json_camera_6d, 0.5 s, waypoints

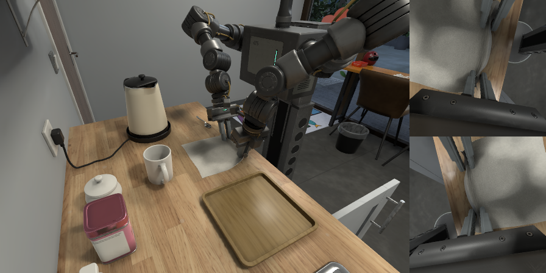R 84 2 820, 17 97 18, -91 22 -34, 12. L 132 57 734, -11 67 73, 91 -23 35, 13. Camera 463, -1 -84 -54
{"right": {"position": [0.084, 0.002, 0.820], "rotation": [0.371, 0.106, -0.923, -0.913, 0.222, -0.341], "gripper": 0.012}, "left": {"position": [0.132, 0.057, 0.734], "rotation": [-0.401, -0.703, 0.587, 0.909, -0.230, 0.347], "gripper": 0.013}}

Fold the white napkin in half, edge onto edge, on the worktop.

{"right": {"position": [0.082, 0.005, 0.821], "rotation": [0.369, 0.107, -0.923, -0.913, 0.224, -0.340], "gripper": 0.000}, "left": {"position": [0.130, 0.061, 0.734], "rotation": [-0.402, -0.705, 0.584, 0.910, -0.234, 0.343], "gripper": 0.000}}
